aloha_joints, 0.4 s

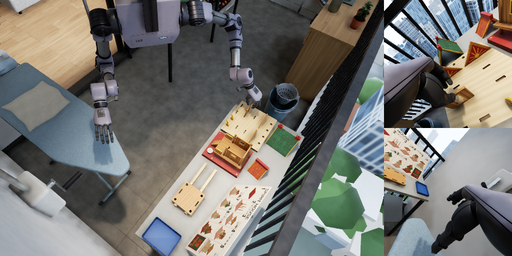R joints -20 8 135 0 -55 0, 419 -301 260, 39 -10 -91, 92 9 39, 96, tips 15 -12 123, 26 105 124, 5 106 125, -16 106 122, -40 102 103. L joints -40 55 102 3 -42 81, 306 566 109, 0 0 -100, -77 -63 0, 19, tips 15 -30 124, 22 -64 125, 5 -64 125, -11 -40 66, -27 -38 60. Torso joints 619. Base. Camera 1121 -120 1381, -49 18 -85, 25 97 6
[-0.703, 0.954, 1.788, 0.047, -0.729, 1.421, 0.20, 0.015, -0.030, 0.124, 0.022, -0.064, 0.125, 0.005, -0.064, 0.125, -0.011, -0.040, 0.066, -0.027, -0.038, 0.060, -0.351, 0.141, 2.356, -0.002, -0.957, 0.009, 1.00, 0.015, -0.012, 0.123, 0.026, 0.105, 0.124, 0.005, 0.106, 0.125, -0.016, 0.106, 0.122, -0.040, 0.102, 0.103, 0.619, 0.000, 0.000, 0.000]

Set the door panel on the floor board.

[-0.663, 0.865, 1.709, 0.020, -0.683, 1.357, 0.20, 0.015, -0.030, 0.124, 0.022, -0.065, 0.126, 0.005, -0.064, 0.125, -0.012, -0.040, 0.065, -0.027, -0.038, 0.059, -0.351, 0.137, 2.356, -0.003, -0.958, 0.005, 1.00, 0.015, -0.012, 0.123, 0.026, 0.105, 0.124, 0.005, 0.106, 0.125, -0.016, 0.106, 0.122, -0.040, 0.102, 0.103, 0.619, 0.000, 0.000, 0.000]
